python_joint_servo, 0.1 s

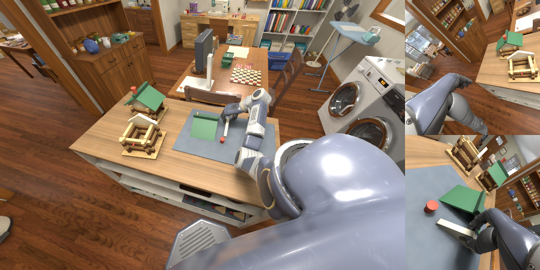R joints 35 41 12 64 34 -97 -92, 530 -438 70, 19 -7 -98, 63 77 6, 11, tips 15 34 124, 24 60 126, 6 60 125, -10 41 64, -21 39 58. L joints 61 95 -41 97 79 -107 30, 465 305 427, 0 0 -100, -100 0 0, 96, tips 15 12 123, 21 -106 124, 4 -106 125, -13 -107 122, -28 -104 102. Torso joints 630. Base. Head -28 51. Camera 101 -36 646, 55 -30 -78, -47 -88 0
right.servo_j([0.608, 0.723, 0.218, 1.123, 0.587, -1.692, -1.606])
right.gripper.move(0.011)
right.move_thumb(0.015, 0.034, 0.124)
right.move_index(0.024, 0.060, 0.126)
right.move_middle(0.006, 0.060, 0.125)
right.move_ring(-0.010, 0.041, 0.064)
right.move_little(-0.021, 0.039, 0.058)
left.servo_j([1.069, 1.650, -0.724, 1.695, 1.371, -1.864, 0.521])
left.gripper.move(0.096)
left.move_thumb(0.015, 0.012, 0.123)
left.move_index(0.021, -0.106, 0.124)
left.move_middle(0.004, -0.106, 0.125)
left.move_ring(-0.013, -0.107, 0.122)
left.move_little(-0.028, -0.104, 0.102)
torso.move(0.630)
base.move(0.000, 0.000, 0.000)
head.move(-0.493, 0.895)

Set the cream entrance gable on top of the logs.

right.servo_j([0.609, 0.734, 0.217, 1.138, 0.588, -1.713, -1.591])
right.gripper.move(0.000)
right.move_thumb(0.017, 0.050, 0.118)
right.move_index(0.022, 0.051, 0.123)
right.move_middle(0.006, 0.051, 0.122)
right.move_ring(-0.010, 0.041, 0.061)
right.move_little(-0.020, 0.039, 0.055)
head.move(-0.491, 0.893)
